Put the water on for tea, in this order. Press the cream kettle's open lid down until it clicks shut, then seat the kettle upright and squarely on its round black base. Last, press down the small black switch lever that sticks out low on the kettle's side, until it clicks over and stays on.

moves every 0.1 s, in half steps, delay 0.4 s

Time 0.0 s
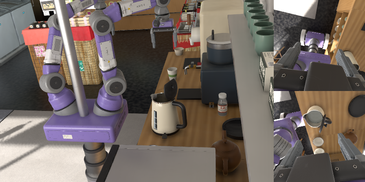C526 R519631629500600500598500478094e448587611 L437636728500600500598500478094e383597680

hold
R501504498500496500500
R505512494500490500492
R510524491500480500500
R513536486500472500495
R515544481500466500500
R515546481500462500494
R516546483500462500500
R518546482500462500494
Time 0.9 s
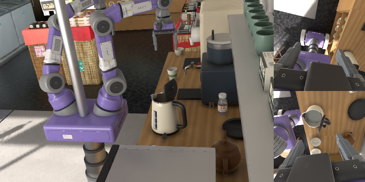C526 R520635628500600500599500489081e449587610 L437636728500600500598500478094e383597680

R517546480500462500500
R515544481499464498495
R515544481499464498500
R515546481500462500494
R517546480500462500500e519500501
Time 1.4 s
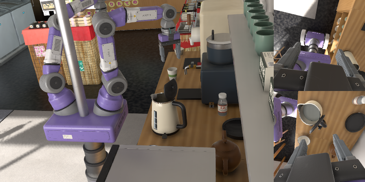C526 R525647623499600500597501524069e452588606 L437636728500600500598500478094e383597680

R518546482500464500495
R515546481500464500500
R515544481500462500497
R514538483500468500500
R511530488499476498500
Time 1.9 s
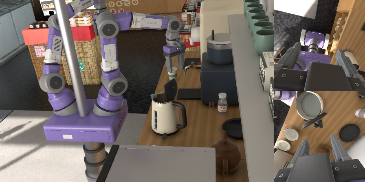C526 R529660618500600500583500556053e456588603 L437636728500600500598500478094e383597680

R506518492499486498500
R501506498500494500500
hold
hold
R501502502
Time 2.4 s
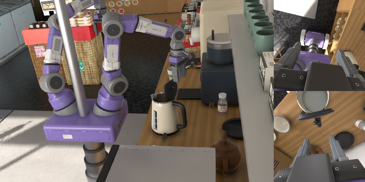C526 R533670613500600500563500577050e462589603 L437636728500600500598500478094e383597680

R493514506
R485530513
R470540526
R453542537500498500500
R441534547
R436526550
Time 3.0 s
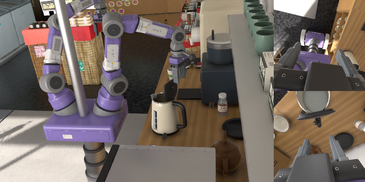C526 R532672614500600500562500578050e462589603 L437636728500600500598500478094e383597680

R437534548
R444550544
R456562536
R466566527
R480558516
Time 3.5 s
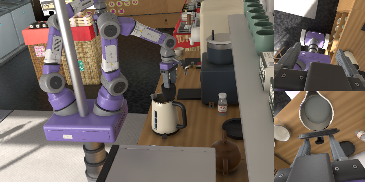C526 R520681624500600500562500579050e457589601 L437636728500600500598500478094e383597680

R492544507
R498528501
R498516501
R500512500
R500512500
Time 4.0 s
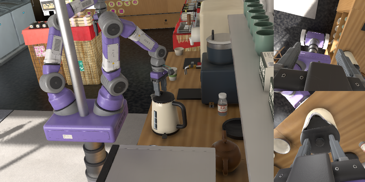C526 R509697633500600500562500579050e460589604 L437636728500600500598500478094e383597680

hold
hold
R501494498e493500504
R508476493502500506500
R527462479507500508500
R546460464512500513500
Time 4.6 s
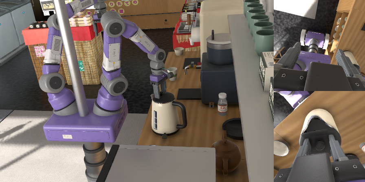C526 R508700633501600500562499579050e462589605 L436636728500600500598500478094e383597680

R562478450514500519500
R571500445515500523500
R570520446517500522500
R561532453516500518500
R544532464510498512500
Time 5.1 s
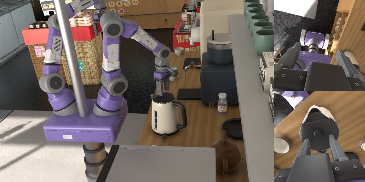C526 R514693629495600505562499578050e462589603 L437636728500600500598500478094e383597680

R527528477504498507500
R512516490
R503506497
hold
hold
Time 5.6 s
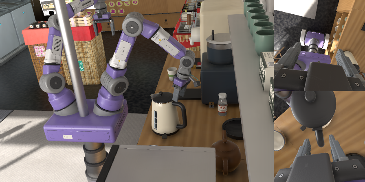C526 R530698616477596518562500579050e486595615 L437636728500600500598500478094e383597680

R497512503
R493524504500500500497
R488542508
R484558511
R484564511
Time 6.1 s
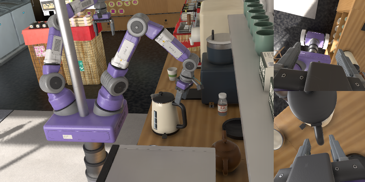C526 R532700614475595519562500579050e490596618 L437636728500600500598500478094e383597680

R486562510
R488552510502502499497
R490538507
R493524504499500498500
R497514503e505504496
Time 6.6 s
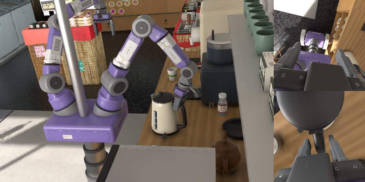C526 R528712617475595519562501579047e496600622 L437636728500600500598500478094e383597680

Re502500493
R500500500
hold
R500500500500500500460
R500500500500500500460
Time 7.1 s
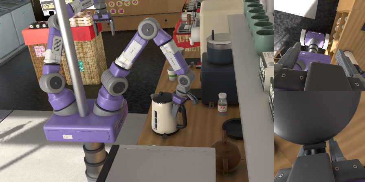C526 R526722619476595519562500578044e502604624 L437636728500600500598500478094e383597680

R500500500500500500460
R500500500500500500464
hold
hold
hold
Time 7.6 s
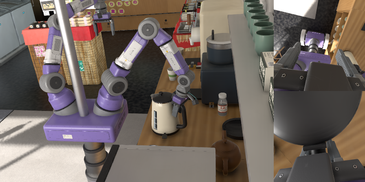C526 R526722619476595519562500578029e502604623 L437636728500600500598500478094e383597680

hold
hold
hold
R498494501
R498484501
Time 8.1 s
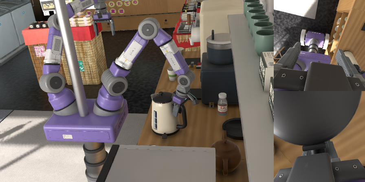C526 R526722619476595519562500578028e502604623 L437636728500600500598500478094e383597680

R500468500
R501454498
R497456503
R498458501
R500472500
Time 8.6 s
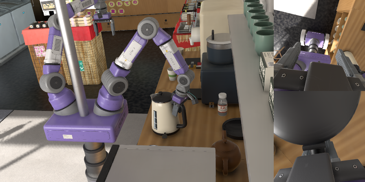C526 R526721619477596518562500578028e501603623 L437636728500600500598500478094e383597680

hold
hold
R498492501504500507500
R498490501507500508500
hold
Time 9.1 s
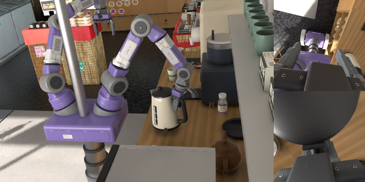C526 R527713618478596518562500578028e494598620 L437636728500600500598500478094e383597680

hold
R498492501504500505500
hold
R503490497504502507500
R512488492504508507500
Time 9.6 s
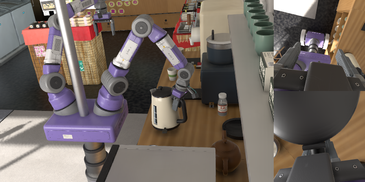C526 R526713618476595519562500578028e495599620 L437636728500600500598500478094e383597680

R524486482504518507500
R536484475504528507500
R543480469504534505500
R545478468503536503500
R541478471503536503500
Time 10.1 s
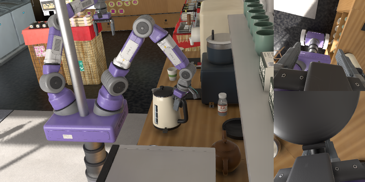C526 R528712617476595520566501576028e496599621 L437636728500600500598500478094e383597680

R540482474503536503500
R539486476503536503500
R539490476503536503500
R537492478505536503500
R537490478505536503500
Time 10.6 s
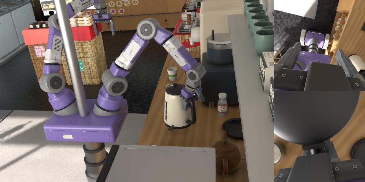C526 R540709609483595528587501550028e501603620 L437636728500600500598500478094e383597680

R538490480505536503500
R537490483505536503500
R535492485504536501500
R535490485504536501500
R536490487504536501500
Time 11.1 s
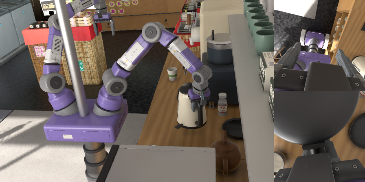C526 R552709603493595531599502517028e507608620 L437636728500600500598500478094e383597680

R537490491506536500500
R538490493506536498500
R538490493506534498500
R538490495504534499500
R539490497506536498500
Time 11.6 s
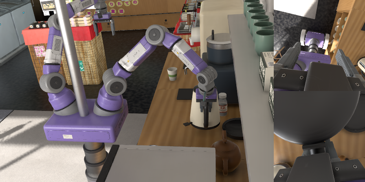C526 R562709599503595531598503481028e511612620 L437636728500600500598500478094e383597680

R541490498506536498500
R541492498506536498500e509514510
R542494500503536497500
R543500504505536496500
R545502503505534496500
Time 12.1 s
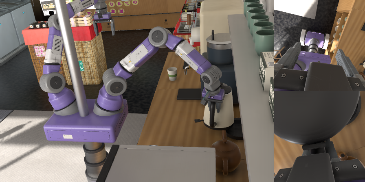C526 R573709597513595527586503449028e514615621 L437636728500600500598500478094e383597680

R545502503505534494500
R538498503503530495500
R526494505505520494500
R513492502505510494500
hold
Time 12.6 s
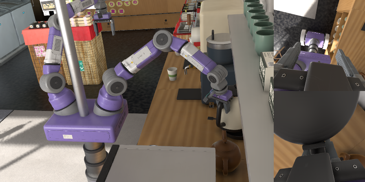C526 R585712597520596521563503423028e518622625 L437636728500600500598500478094e383597680

R502488499503502495500
R500488500504500493500
R500488500503500489500
R498488501503500489500
hold
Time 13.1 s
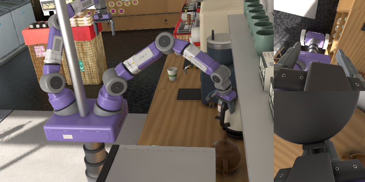C526 R590713598523596517552503415028e521625626 L437636728500600500598500478094e383597680

hold
R500496500504500493500
R502504499503500491500
R501510502
R501512504
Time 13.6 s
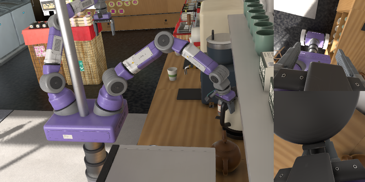C526 R591713598526595517552501415028e520624627 L437636728500600500598500478094e383597680

R501508502
R500502500
hold
hold
hold
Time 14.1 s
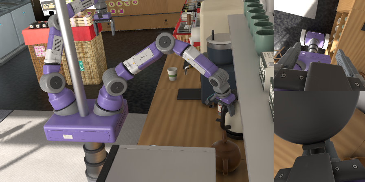C526 R591718598527595518552501415028e521626626 L437636728500600500598500478094e383597680

R498492501503500495500
hold
hold
hold
R498490499
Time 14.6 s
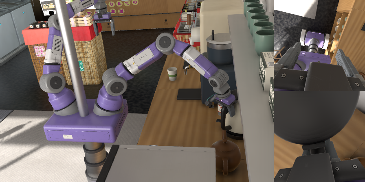C526 R591718598528594517552500414028e521626626 L437636728500600500598500478094e383597680

hold
hold
hold
R498490499
hold
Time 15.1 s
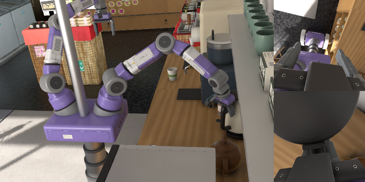C526 R591718598528594517552500414028e521626626 L437636728500600500598500478094e383597680

hold
hold
hold
R501498502500500500522
hold
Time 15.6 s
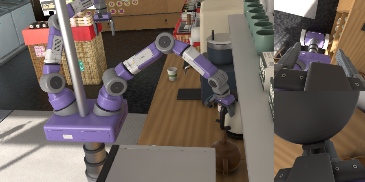C526 R590718598528594517552500414028e521625626 L437636728500600500598500478094e383597680

hold
hold
hold
hold
R498498499
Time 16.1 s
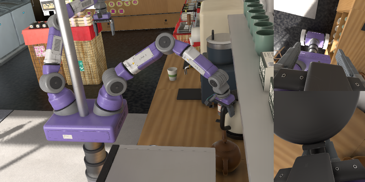C526 R590718598528595517552500414028e521626626 L437636728500600500598500478094e383597680

R495484497
R488462493500500500508
R477436486499500502500
R468416482496500501513
R459412489494502500500
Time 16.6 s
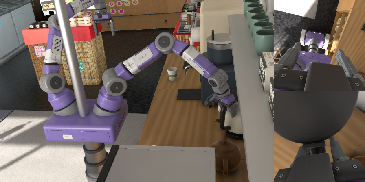C526 R590717598528594517552500414050e521625626 L437636728500600500598500478094e383597680

R459432510488504493496
R462470540478508488500
R471510563472510483478e430444519
R488540572472510481500
R508558569473510481476
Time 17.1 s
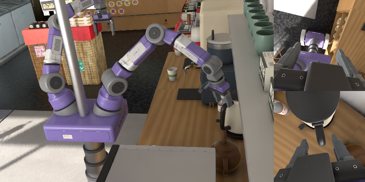C526 R582698595529595513551497414063e511613625 L437636728500600500598500478094e383597680

R521568565474510483500
R528576559476510484479
R528580552479508485500
R524580539484506488494
R516582520491504492500
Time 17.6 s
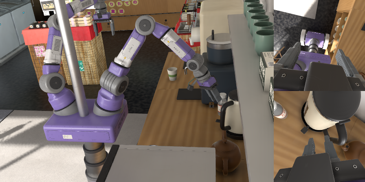C526 R579705612544589488540468414021e499602634 L437636728500600500598500478094e383597680

R512574505
R508556498
R504534499500500500500
R502514501
hold
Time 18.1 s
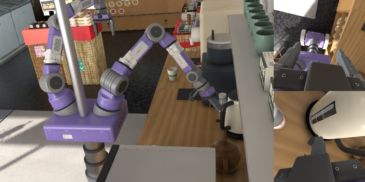C526 R585727622552581472531452418000e509620655 L437636728500600500598500478094e383597680

hold
R498508499
R496518499
R496526499500502500500
R496528499
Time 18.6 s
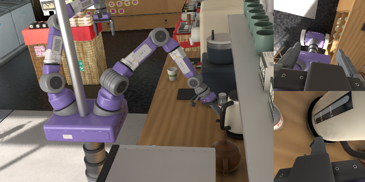C526 R586733622552581472530452418000e513626654 L437636728500600500598500478094e383597680

R498524499
R499520498
R499516498
R499514498
R502504499
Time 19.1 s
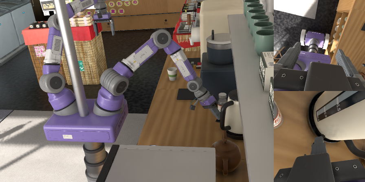C526 R585739622551581471530452417000e515629654 L437636728500600500598500478094e383597680

hold
hold
hold
R500486500
R498468501500500500510
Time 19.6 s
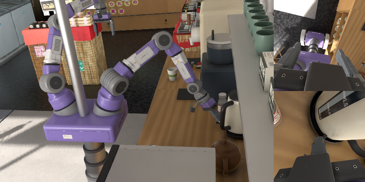C526 R585741621551581472530452417000e517631653 L437636728500600500598500478094e383597680

R490444503500500500508
R479426506500500500526
R464418506
R452420506500500500540
R449426505498500501536
R453434503498500501536
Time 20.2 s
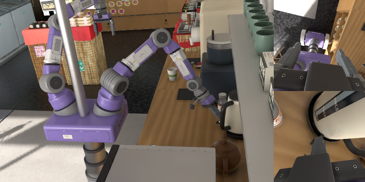C526 R584735622551581472530452417000e513626654 L437636728500600500598500478094e383597680

R466452504
R480470502
R492486500
hold
hold
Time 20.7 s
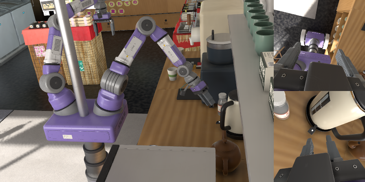C526 R572714623552581472530452418043e496610658 L437636728500600500598500478094e383597680

R500500500
hold
hold
hold
hold
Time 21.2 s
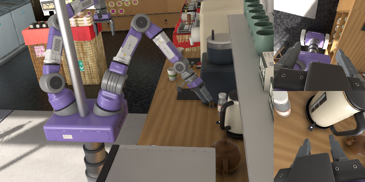C526 R569710623551581471530452418050e492607659 L437636728500600500598500478094e383597680

hold
hold
hold
hold
hold
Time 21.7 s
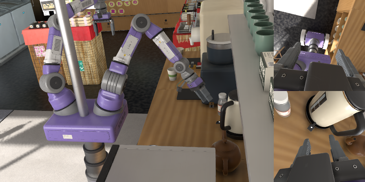C526 R569710624551581471530452418050e492607659 L437636728500600500598500478094e383597680

hold
hold
hold
hold
hold
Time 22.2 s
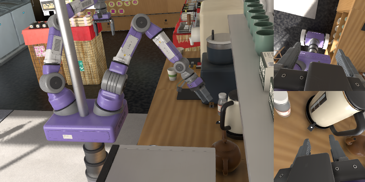C526 R569710624551581471530452418050e492607659 L437636728500600500598500478094e383597680

done
